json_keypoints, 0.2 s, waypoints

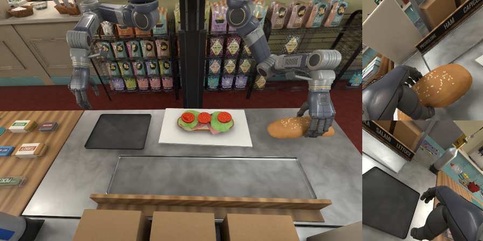R 401 -434 155, -1 0 -100, 100 -9 -1, 71, tips 15 4 124, 24 89 125, 7 89 125, -10 40 66, -21 39 59. L 503 427 102, 0 0 -100, -100 1 0, 70, tips 16 -5 124, 21 -90 125, 4 -89 125, -13 -86 121, -27 -86 109. Base. Camera 941 6 617, -67 -7 -74, -5 100 -5
{"right": {"points": [401.4, -434.4, 275.1, 355.7, -430.5, 155.4, 445.9, -438.4, 154.9], "thumb": [14.8, 3.9, 124.3], "index": [23.8, 89.4, 125.5], "middle": [6.5, 89.5, 125.5], "ring": [-9.7, 40.3, 66.1], "little": [-21.2, 39.3, 59.4]}, "left": {"points": [502.4, 426.2, 222.1, 457.6, 427.2, 102.0, 547.4, 426.5, 102.1], "thumb": [15.5, -4.5, 124.2], "index": [20.6, -89.8, 125.0], "middle": [4.1, -88.8, 125.3], "ring": [-12.5, -85.9, 121.4], "little": [-27.4, -86.4, 109.1]}, "base": [0.0, 0.0, 0.000]}

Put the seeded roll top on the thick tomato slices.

{"right": {"points": [401.5, -434.6, 275.0, 355.6, -430.6, 155.3, 446.1, -438.6, 154.8], "thumb": [14.9, 4.4, 124.3], "middle": [6.5, 89.6, 125.5], "ring": [-9.8, 40.4, 65.4], "little": [-20.7, 39.3, 58.9]}, "left": {"points": [502.6, 426.3, 223.6, 459.1, 427.0, 103.7, 545.8, 426.3, 103.6], "thumb": [15.1, -7.4, 124.7], "index": [20.6, -88.7, 125.5], "middle": [4.1, -88.7, 125.2], "ring": [-12.6, -83.4, 121.4], "little": [-27.4, -85.9, 109.1]}, "base": [0.0, -0.1, 0.000]}
